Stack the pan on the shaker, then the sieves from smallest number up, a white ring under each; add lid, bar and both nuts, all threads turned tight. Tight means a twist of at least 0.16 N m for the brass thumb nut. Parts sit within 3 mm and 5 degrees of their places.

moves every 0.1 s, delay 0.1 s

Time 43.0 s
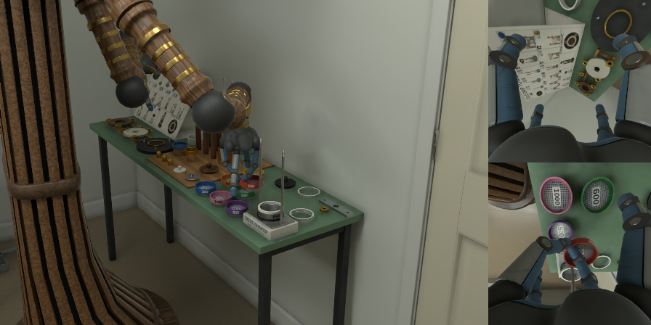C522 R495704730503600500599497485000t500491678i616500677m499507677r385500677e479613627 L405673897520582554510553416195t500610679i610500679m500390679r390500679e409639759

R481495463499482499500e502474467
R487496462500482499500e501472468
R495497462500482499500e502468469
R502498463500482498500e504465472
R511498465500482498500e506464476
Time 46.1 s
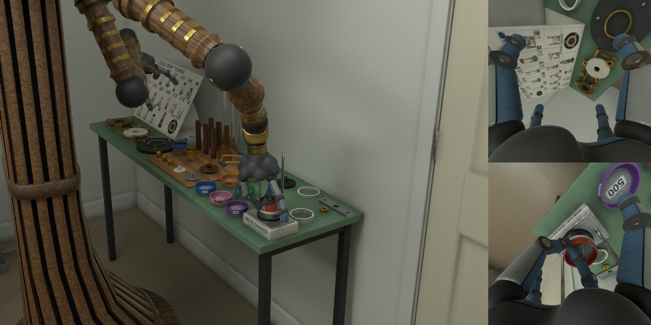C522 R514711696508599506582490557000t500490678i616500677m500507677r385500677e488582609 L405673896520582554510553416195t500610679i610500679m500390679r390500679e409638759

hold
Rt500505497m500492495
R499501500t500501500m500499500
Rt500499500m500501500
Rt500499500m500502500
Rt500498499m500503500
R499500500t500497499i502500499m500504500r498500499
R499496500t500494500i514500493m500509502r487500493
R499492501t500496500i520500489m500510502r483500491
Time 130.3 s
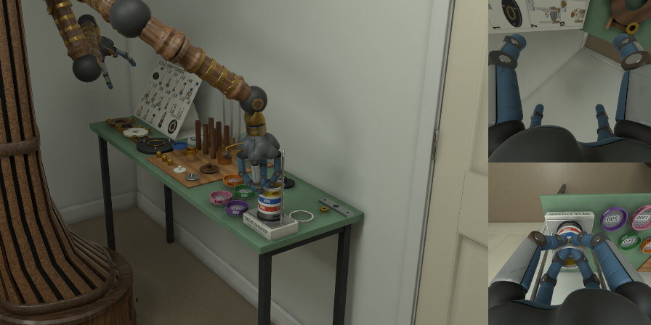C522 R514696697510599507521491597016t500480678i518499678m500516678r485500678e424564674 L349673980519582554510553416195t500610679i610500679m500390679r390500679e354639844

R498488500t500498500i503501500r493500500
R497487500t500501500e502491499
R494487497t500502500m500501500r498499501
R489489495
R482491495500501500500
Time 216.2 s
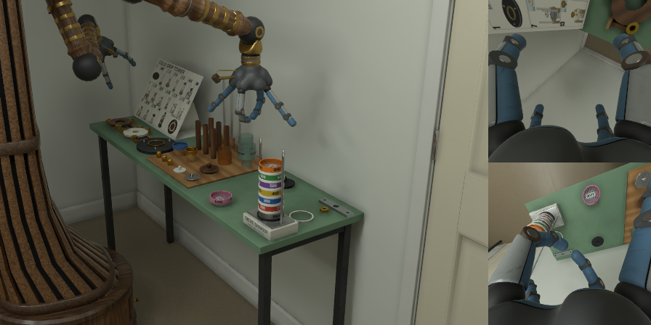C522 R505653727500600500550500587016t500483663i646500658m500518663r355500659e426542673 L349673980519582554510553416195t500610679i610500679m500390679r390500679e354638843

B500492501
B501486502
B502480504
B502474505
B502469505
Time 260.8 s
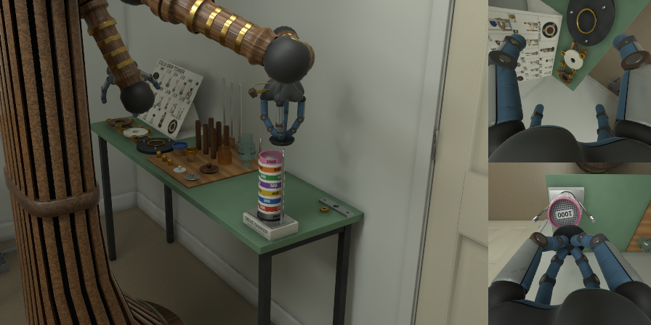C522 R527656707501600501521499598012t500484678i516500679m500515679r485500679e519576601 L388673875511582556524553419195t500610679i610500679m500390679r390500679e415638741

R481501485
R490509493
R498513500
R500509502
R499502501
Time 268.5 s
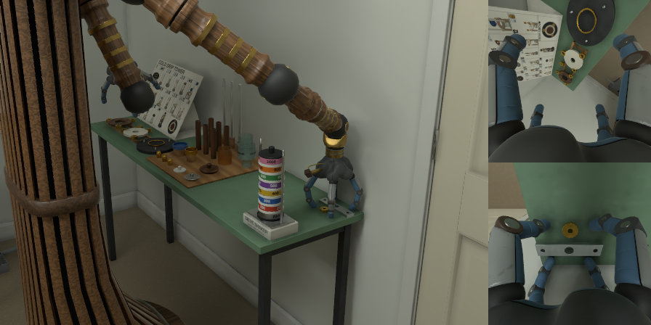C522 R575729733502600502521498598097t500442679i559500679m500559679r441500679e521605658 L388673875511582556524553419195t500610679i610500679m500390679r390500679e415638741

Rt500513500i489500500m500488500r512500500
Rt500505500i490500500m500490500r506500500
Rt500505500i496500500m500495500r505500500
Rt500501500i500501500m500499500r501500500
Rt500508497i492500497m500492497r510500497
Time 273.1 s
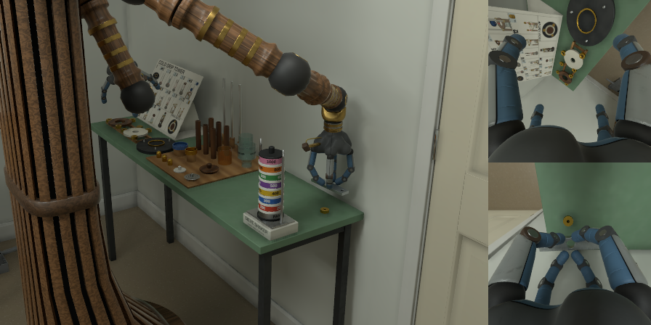C522 R569703729501600500522500598030t500474676i525493676m494524674r477508675e527593641 L388673875511582556524553419195t500610679i610500679m500390679r390500679e415638741

R474457486e502485470
R472458485e501485471
R471459484499501501500e500485473
R470460484e499485474
R470460483e499484476
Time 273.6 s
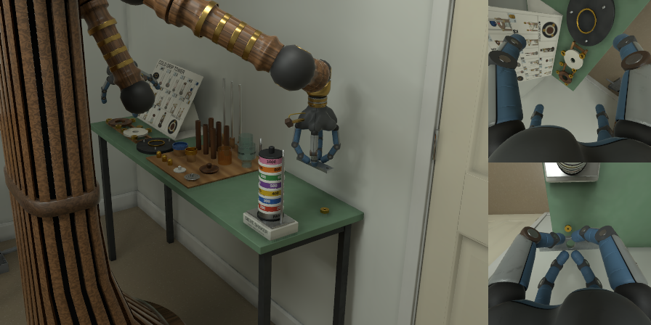C522 R555680721502600500523499597030t500474676i525493676m494524674r477508675e526585623 L388673875511582556524553419195t500610679i610500679m500390679r390500679e415638741

R469461483500501502500e497486476
R467462482e496486476
R466464481499501501500e496485477
R465467480
R463470479499501501500
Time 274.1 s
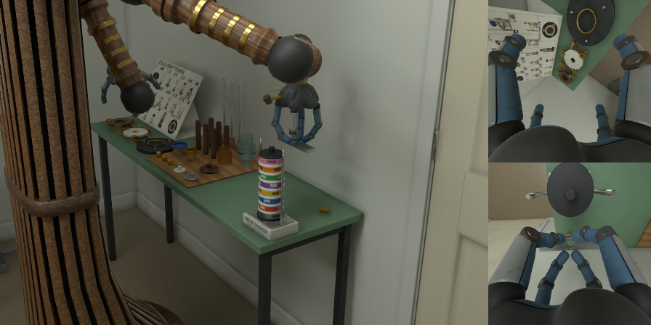C522 R537660711501600500525500597030t500474676i525493676m494524674r477508675e523577608 L388673875511582556524553419195t500610679i610500679m500390679r390500679e415638741

R461475477
R460481476500501501500
R462490477e487497478
R467497479499501501500e488499482
R473502483e489502487
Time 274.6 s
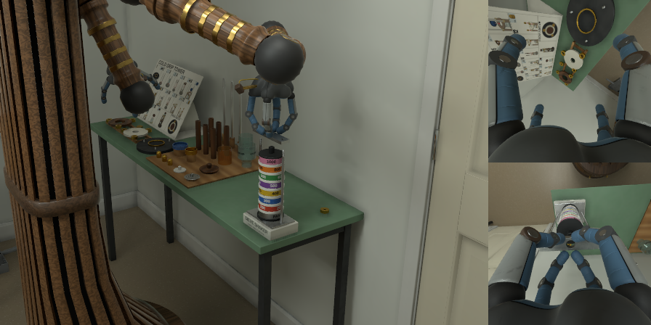C522 R517652698501600500527500596030t500474676i525493676m494524674r477508675e515575595 L388673875511582556524553419195t500610679i610500679m500390679r390500679e415638741

R480506488e491503491
R491510496e497504499
R501511502500501500500
hold
R500501501
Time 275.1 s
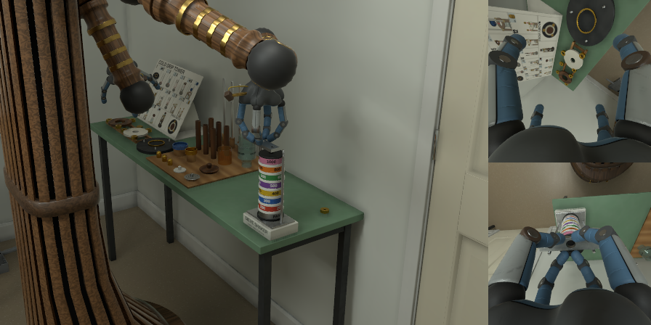C522 R513657696501600500528500596030t500474676i525493676m494524674r477508675e512577593 L389673875511582556524553419195t500610679i610500679m500390679r390500679e415638741

hold
hold
hold
hold
hold
R503499504500499500500
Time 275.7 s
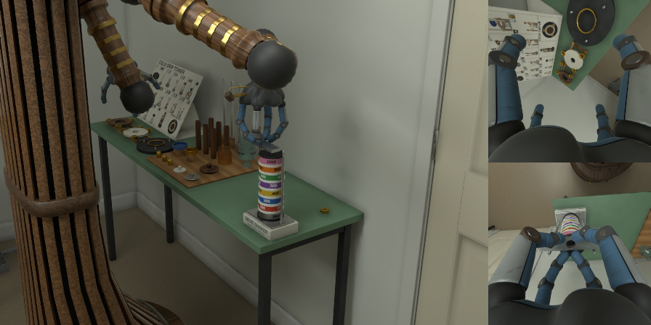C522 R513657696501600500528500596030t500474676i525493676m494524674r477508675e512577593 L388673875511582556524553419195t500610679i610500679m500390679r390500679e415638741

R508499507
R512500509501499501500
R513500509501498501500
R511500508
R508499507501499500500
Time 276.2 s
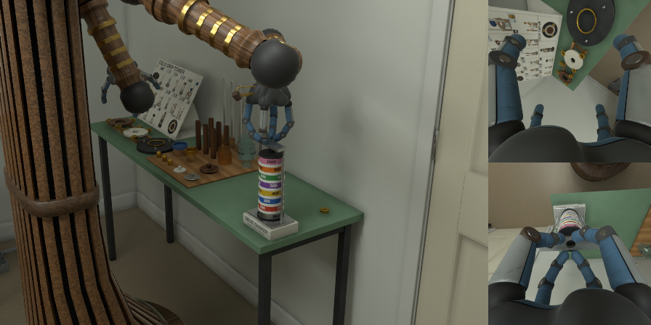C522 R520657700500600500525500597030t500474676i525493676m494524674r477508675e515577596 L388673875511582556524553419195t500610679i610500679m500390679r390500679e415638741

R504499505
R501499502
R500500501
R499502500
R498503500
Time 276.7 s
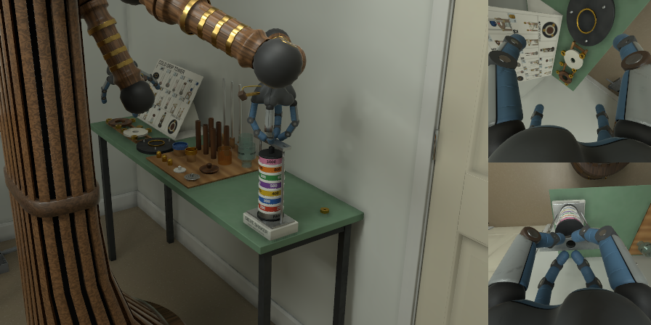C522 R522657701499600501525499597030t500475676i525493676m494524674r477508675e516577597 L388673875511582556524553419195t500610679i610500679m500390679r390500679e415638741

R499504501
R499504501
R499503500
R497502499i498501499m504491495r511491494
Rm501499500
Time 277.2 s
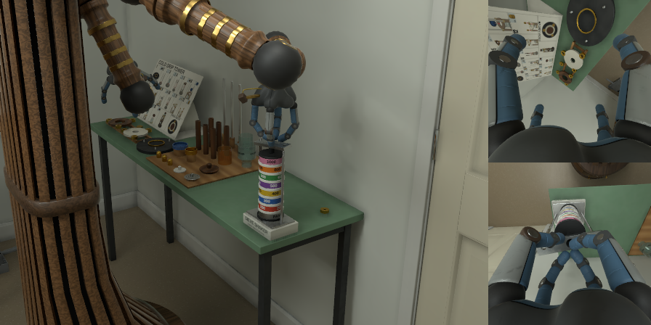C522 R522659702500600501525499597019t500474676i512500668m499513669r479510674e515578597 L389673875511582556524553419195t500610679i610500679m500390679r390500679e415638741

hold
hold
hold
R499504500
R499508500
R498511500
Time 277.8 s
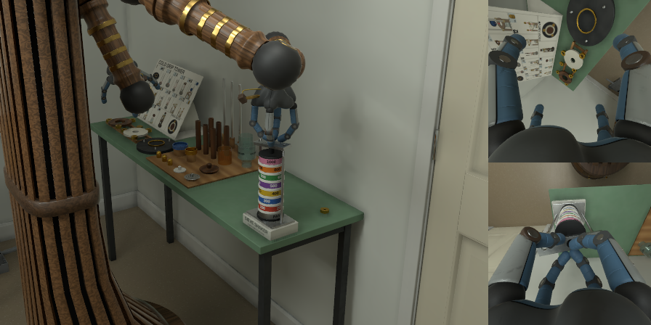C522 R522660701500600501525499597018t500476675i512500669m500514669r479511673e515578598 L388673875511582556524553419195t500610679i610500679m500390679r390500679e415638741

R499514501
R499516501
R499517502
R499518502
R500519502
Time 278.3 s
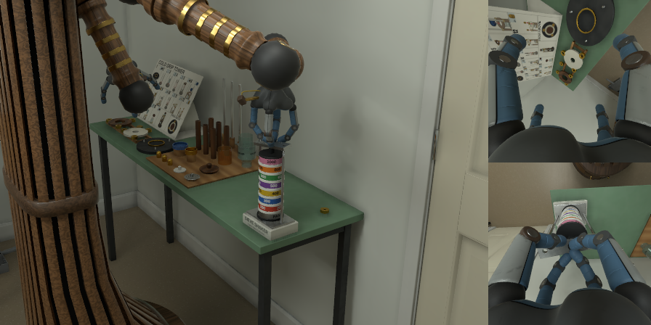C522 R521661701500600499525500597015t500478672i512499669m500513668r478515672e516579598 L388673875511582556524553419195t500610679i610500679m500390679r390500679e415638741

hold
hold
R500518503t500504500
hold
hold
R499513502
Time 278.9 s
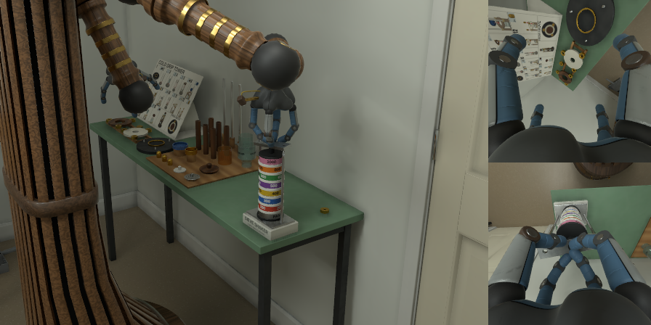C522 R521661701500600499525501597014t500478671i513499669m500512668r478515672e516579599 L388673875511582556524553419195t500610679i610500679m500390679r390500679e415638741

R499508502502500501500t500504501i501501501m500502502r511488496
R499502501t500497503i508501504m500510505r504488499
R498498501501500500500t500484506i523501508m500525509r488488504
R498495500t500476505i532500508m500533510r476490505
R498493499501499500500t500476505i526500506m499531508r474493505
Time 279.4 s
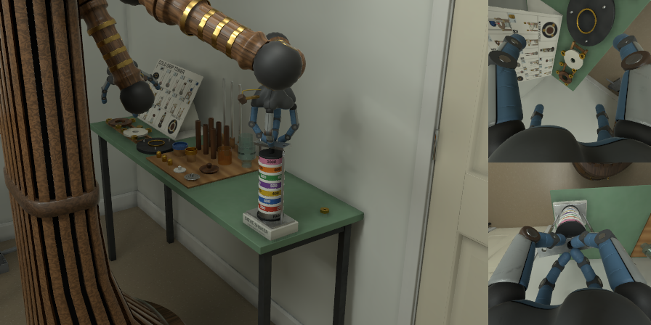C522 R522660701500600499525501597038t500469676i527500675m501526674r473506675e516579599 L389673876510582556524553419195t500610679i610500679m500390679r390500679e415638741

R498493500501497500500t500488502m499516503r483495503
R497495502501496500500t500497501m500506501r493497501
R498498504500496500500i502500500m500501500r499498500
R498499505500496499500t500501500
R498500503500497499500
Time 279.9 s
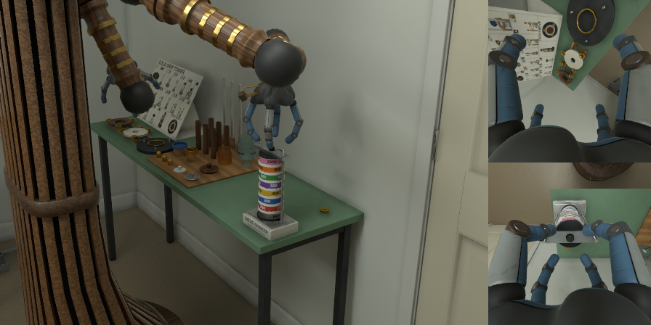C522 R521658702500600500520500598076t500452679i547500679m500548679r452500679e517577599 L388673875511582556524553419195t500610679i610500679m500390679r390500679e415638741

R498500501
hold
hold
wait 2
R499499501
hold
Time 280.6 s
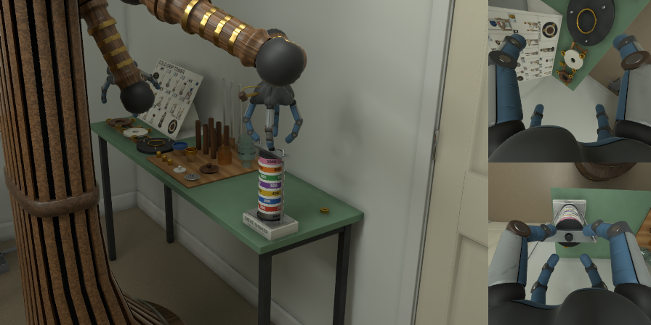C522 R521658702500600500518500598076t500452679i547500679m500548679r452500679e517577599 L388673875511582556524553419195t500610679i610500679m500390679r390500679e415638741

hold
hold
R500490501500499500500t500507500i494500500m500494500r506500500e505491502
R503481503t500512499i489500500m500489500r511500500
R509486507500497500500t500513499i488500500m500488500r512500500
R515498511500495500500t500511500i488500500m500488500r512500500
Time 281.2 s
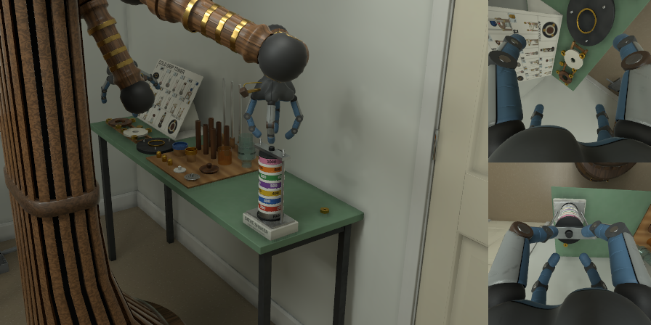C522 R523653703500600500516500599060t500461679i540500679m500541679r459500679e520573600 L388673875511582556524553419195t500610679i610500679m500390679r390500679e415638741

R522510514500494500500t500504500i494500500m500494500r505500500
R526520517500493500500t500503500i495500500m500494500r506500500
R528529518500491500500t500503499i495500498m500496498r505500498
R530535519500490499500t500508497i489500495m500489495r511500495
R531539518500491499500t500501500i497500499m500497499r503500499e508511526
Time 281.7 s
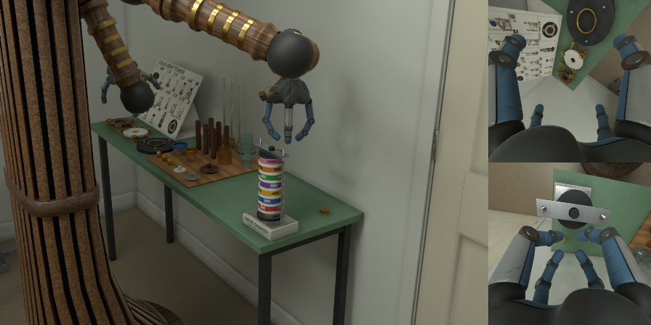C522 R537663712499600499502501600039t500471678i529500678m500529678r471500678e525576612 L389673875510582556524553419195t500610679i610500679m500390679r390500679e415638741

R529541517501491499500t500503499i494500498m500494498r506500498e507512527
R528543516501490499500t500497502i505500503m500505503r496500503
R527544515501490499500
R526545514501491498500r495500502
R526545513500491498500
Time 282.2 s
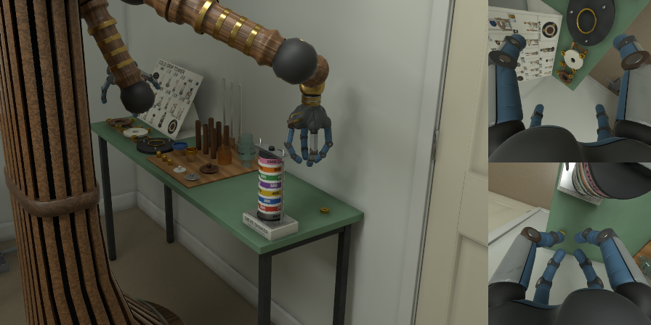C522 R554687721498600500484500599038t500471679i528500679m500529679r472500678e528585627 L388673875510582556524553419195t500610679i610500679m500390679r390500679e415638741

R524546512500491498500e501517534
R522547512501492498500e499518534
R517545509501494498500e496520531
R511540506500496499500
R506532503500497499500
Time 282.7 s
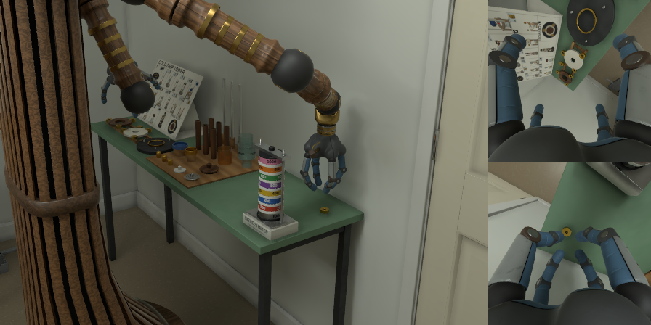C522 R566713726499600500470500595039t500471679i529500679m500530679r470500679e527595644 L389673876510582556524553419195t500610679i610500679m500390679r390500679e415638741

R502525501
R500513500
R499503500
hold
hold
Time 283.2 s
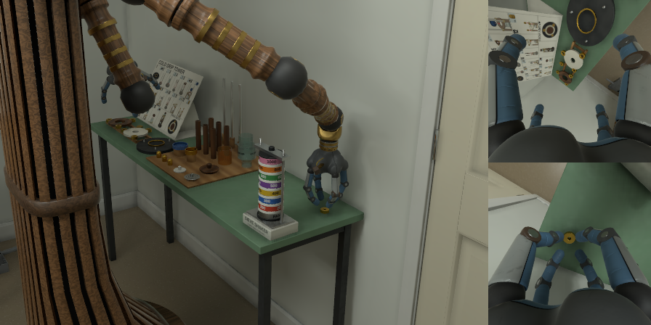C522 R567722727499600500468500595039t500471679i529500679m500530679r470500679e525599647 L388673875511582556524553419195t500610679i610500679m500390679r390500679e415638741

hold
R499505500
R499512499
R499514499
R500512499
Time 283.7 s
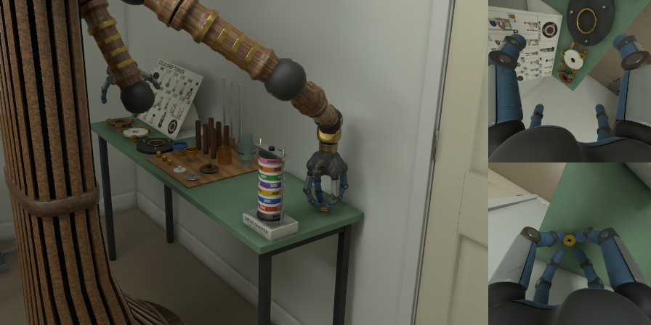C522 R567726727499600500468500595039t500471679i529500679m500530679r470500679e524601649 L388673875511582556524553419195t500610679i610500679m500390679r390500679e415638741

R499509500
R498507500500500499500
R499503500
hold
hold
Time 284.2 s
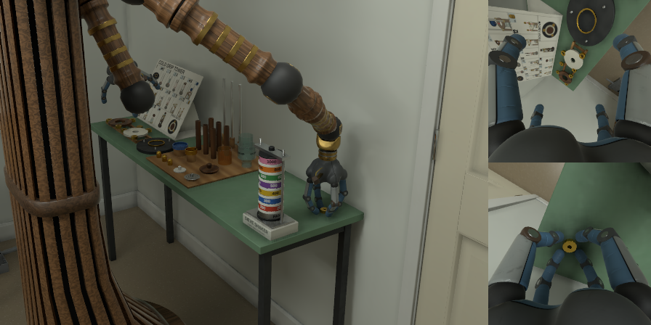C522 R568730727500600500468500595039t500471679i529500679m500530679r470500679e522603651 L388673875511582556524553419195t500610679i610500679m500390679r390500679e415638741

Rt500503500i497500500m500497500r502500500
Rt500505500i495500500m500495500r505500500
Rt500505500i495500500m500495500
Rt500505500i495500500m500495500r505500500
Rt500505500i495500500m500495500r505500500
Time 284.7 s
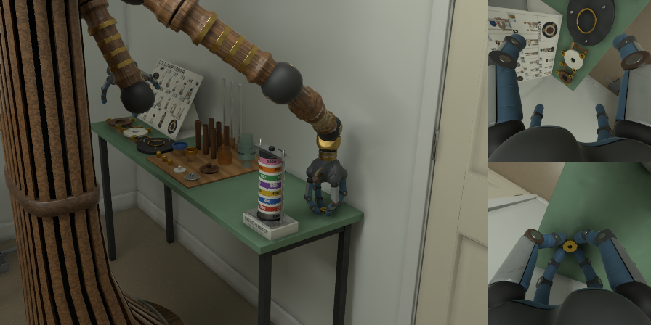C522 R568730727500600500468500595029t500477679i524500679m500525679r475500679e522603651 L388673875511582556524553419195t500610679i610500679m500390679r390500679e415638741

Rt500505500i494500500m500494500r505500500
Rt500500499i499500500m500499500r505500500
Rt500505497i494500496m500493496r505500497
Rt500509495i488500493m500488493r510500494
Rt500512494i483500491m500484491r514500491
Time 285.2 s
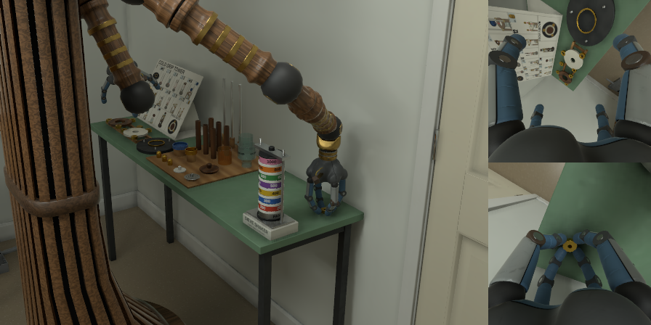C522 R568730727500600500468500595025t500478679i522500679m500523679r478500679e522603651 L388673875511582556524553419195t500610679i610500679m500390679r390500679e415638741

Ri485500492
R498495500e503496502
R498491500r513500493
R500487500
R499485500
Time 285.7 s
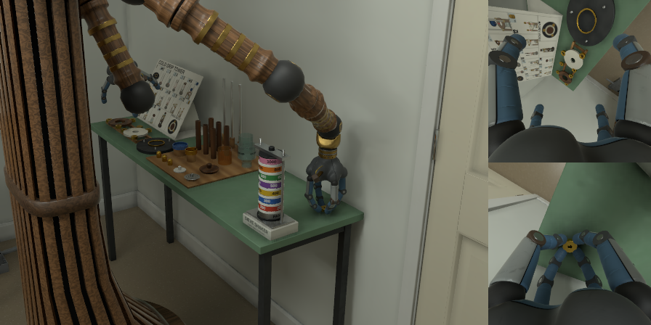C522 R568727727500600500468500595024t500479679i522500679m500522679r478500678e524601649 L388673875511582556524553419195t500610679i610500679m500390679r390500679e415638741

R499484500
R499486500
R499492500
hold
hold
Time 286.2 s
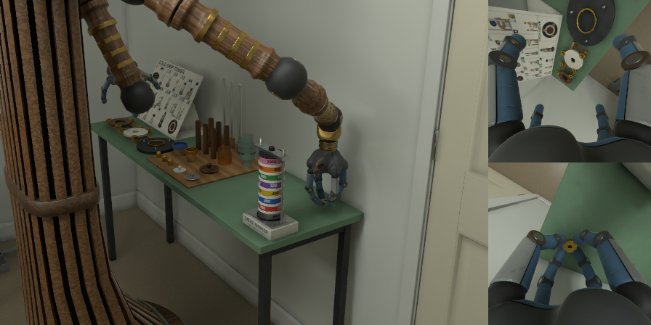C522 R568722727500600500468500595024t500479679i522500679m500522679r478500678e525598647 L388673875511582556524553419195t500610679i610500679m500390679r390500679e415638741

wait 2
R498486499
R496473498500498500500e507486489
R493463494500496500500e509479481
R489458489500494500500e508477475
R485454484500491501500e507475470
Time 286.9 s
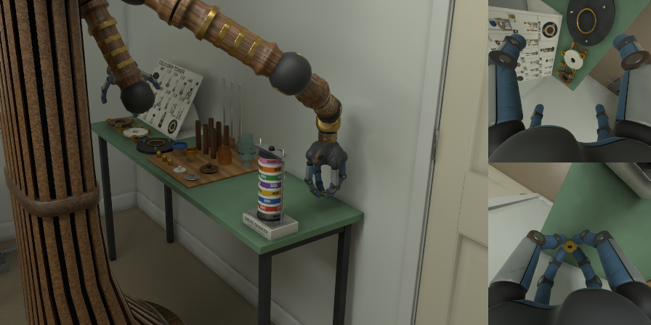C522 R566710725501600500464500593024t500479679i522500679m500522679r478500678e528590637 L388673876511582556524553419195t500610679i610500679m500390679r390500679e415638741

R481453482500489501500e506473469
R479453480500488501500e504472469
R479454479499487501500e502471470
R478455479499486501500e501471472
R477455478499486501500e500470472
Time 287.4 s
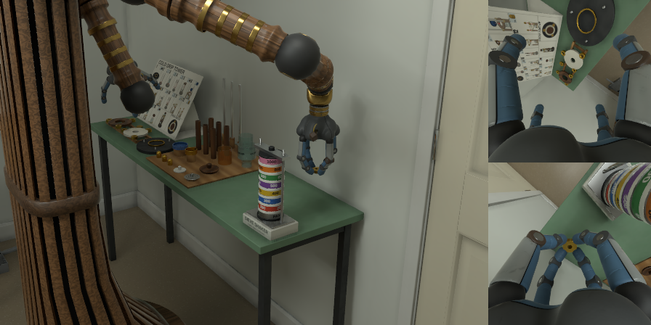C522 R556684714501600500445500583024t500479679i522500679m500522679r479500678e529574619 L388673875511582556524553419195t500610679i610500679m500390679r390500679e415638741

R476456477499486501500i485501492r513499494e498469472
R476456477500486501500e496468473
R475457477500486501500
R474460475499486501500
R474464476499486501500
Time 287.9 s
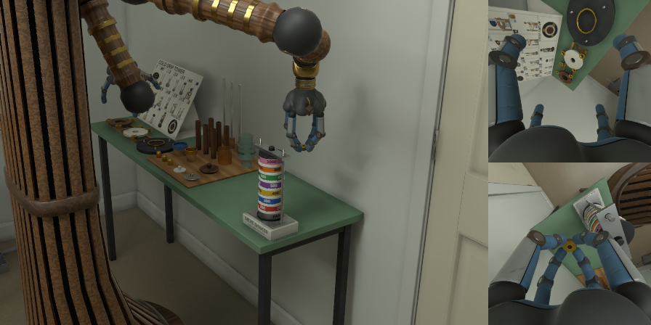C522 R542661702501600500425501566024t500479679i522500679m500522679r478500678e525557602 L388673875511582556524553419195t500610679i610500679m500390679r390500679e415638741

R475469478500487501500
R478477481499490501500
R481486484499492501500e493485487
R486499488500494501500e494494491
R490509492500496501500
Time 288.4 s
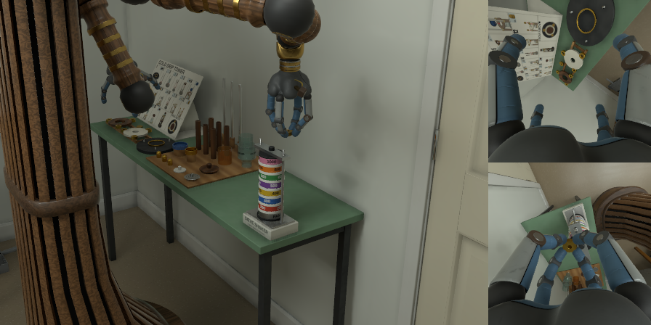C522 R531649691501600500413501550024t500479679i522500679m500522679r478500678e520548592 L388673875511582556524553419195t500610679i610500679m500390679r390500679e415638741

R495507497
hold
R498499500
hold
hold
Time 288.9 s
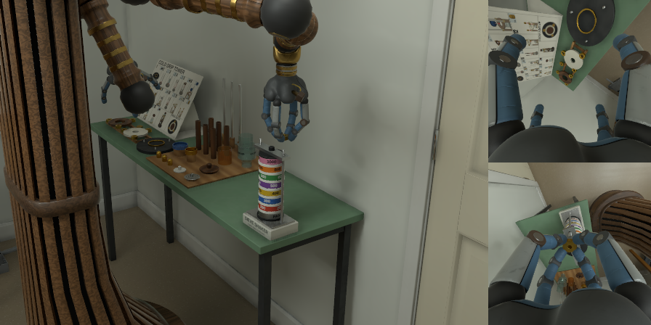C522 R529651689500600500412500547024t500479679i522500679m500522679r478500678e519549591 L388673875511582556524553419195t500610679i610500679m500390679r390500679e415638741

hold
hold
R498504500
R498508500
R498510500
R498509501
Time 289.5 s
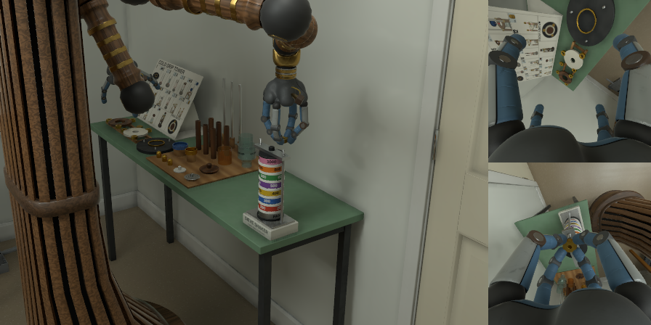C522 R529655689500600500412500547024t500479679i522500679m500522679r478500678e519551591 L388673875511582556524553419195t500610679i610500679m500390679r390500679e415638741

R498508501
R499507500
R499506500
R498504500i485499493m501485493r514500493
R498503501
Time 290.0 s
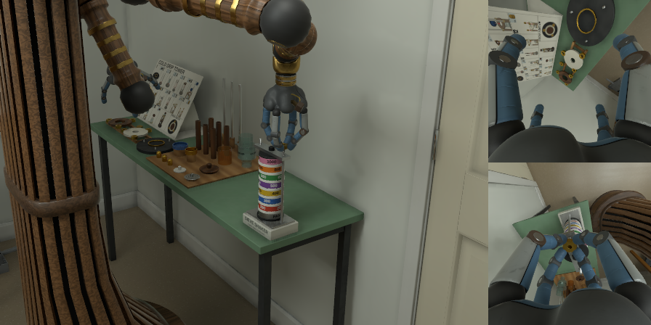C522 R529659689500600500412500547024t500479679i522500679m500522679r478500678e519554592 L388673875511582556524553419195t500610679i610500679m500390679r390500679e415638741

R498503501
hold
hold
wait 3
R498501500t500513493i482501490m499482490r516499491
R498503500i481501489r517499490
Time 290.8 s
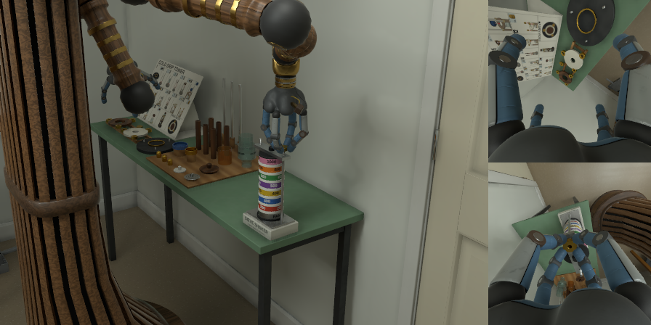C522 R529660689500600500412500548024t500479679i522499679m500522679r478500678e519555592 L388673875511582556524553419195t500610679i610500679m500390679r390500679e415638741

R498504500t500514492m500481489
R498503500t500514493
R498502500m501482490
R497500500500501500500
R497499500500507500500
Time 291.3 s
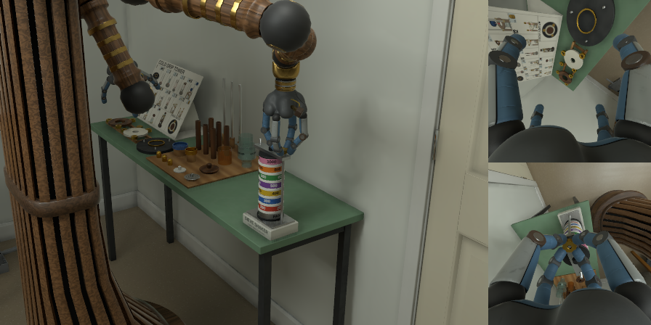C522 R529662689500600500412500548023t500479679i521500678m500522678r478499678e519556592 L389673875511582556524553419195t500610679i610500679m500390679r390500679e415638741

R497499500500517500500
R497499500500532500500
R497499500500544500500
R498499500500550500500e488527495
R498499500500551500500
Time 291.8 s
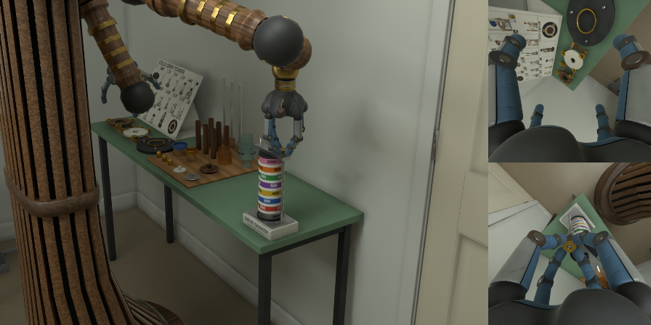C522 R529662689500600500458500591023t500479679i521500678m500522679r478499678e514566589 L388673875511582556524553419195t500610679i610500679m500390679r390500679e415638741

R498499500500551500500
R498499500500551500500
R498499500500552500500
R498499500500552500500e484532501
R498499500500551500500
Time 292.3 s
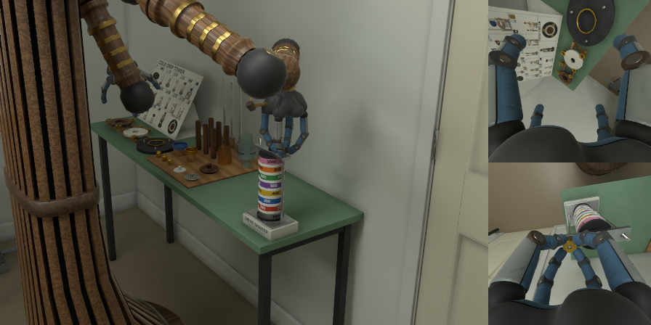C522 R529662689500600500551500586023t500480679i521500678m500522679r478500678e505584588 L388673875511582556524553419195t500610679i610500679m500390679r390500679e415638741

R498499500500551500500
R498499500500551500500
R498499500500551500500
R498499500499551500500e481533511
R498498500499551500500
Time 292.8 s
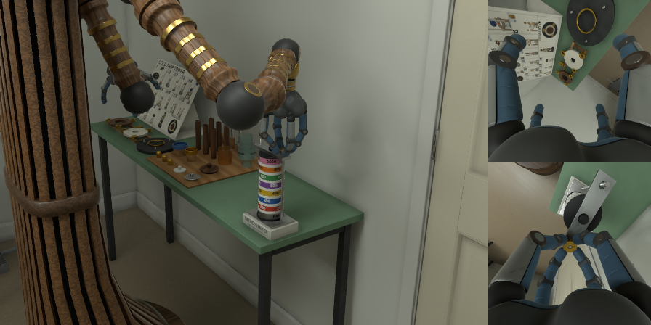C522 R529662690500600500600500506023t500480679i521500679m500523679r478500678e494603592 L388673875511582556524553419195t500610679i610500679m500390679r390500679e415638741

R498499500500551500500
R498499499500551499500e477534517
R498498499499551500500
R499498499499550500500m499480489r517498491
R499498499499549500500e476531525
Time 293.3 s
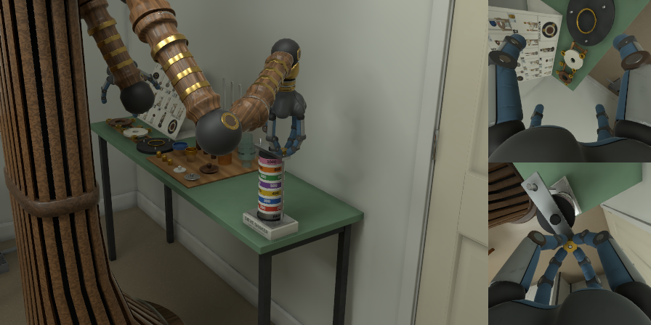C522 R529662690500600500562501422023t500479679i522500679m501522679r479500678e480622602 L388673875511582556524553419195t500610679i610500679m500390679r390500679e415638741

R498499499499548500500t500512494i483501491m498483491r514499493e481523522
R498499499499546499500t500505498i493500497m500493497r506500498e490512512
R498498499499546499500t500499500i501500500m500501500r499500500e499503504
R498499499500534500500e502500501
R498499499500515500500t500499499i501501499m500502499r498500499
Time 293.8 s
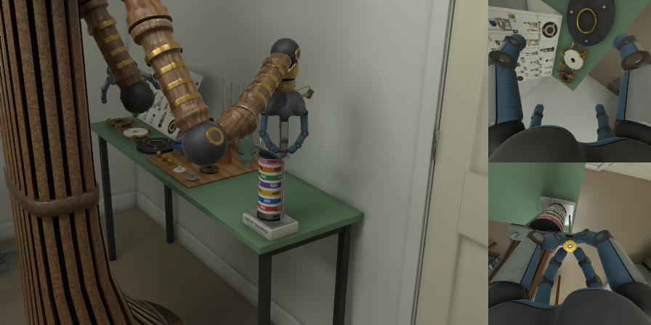C522 R529662690500600500485500401027t500477680i524499679m502523679r478500678e474628608 L388673875511582556524553419195t500610679i610500679m500390679r390500679e415638741

Rt500499499i501501499m500502500r498500500
Rt500496499i503501499m500505500r495500500
Rt500495500i504501500m499504501
R499499500t500496500m499503500r497500501
R499500500500495500500t500499500i501500500m499501500
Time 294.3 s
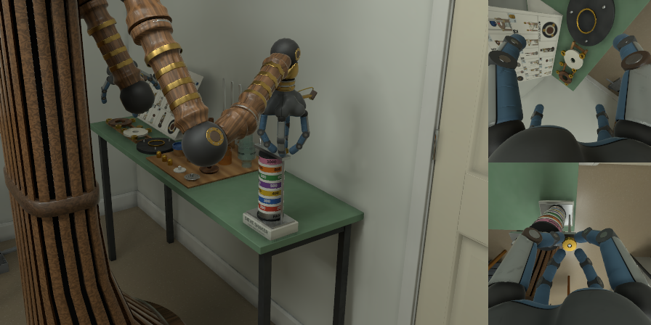C522 R529662689500600500482500402037t500471679i528500679m501528679r473500678e474629608 L388673875511582556524553419195t500610679i610500679m500390679r390500679e415638741

R499501500500487500500r499500501e513486489
R499500500500480500500e524473478
R499499500500475500500e524471478
R499499500500473500500
R498499501500471500500e516479487
